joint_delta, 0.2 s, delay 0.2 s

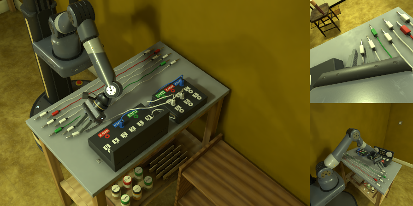R joints 10 55 74 -59 67 -58, 544 -268 840, -14 -78 -62, -98 18 0, 27. Torso joints 421. Base. Camera 1470 -730 2144, -47 46 -75, 68 73 2

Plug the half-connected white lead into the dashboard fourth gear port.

R516526498482475514500 B500500500
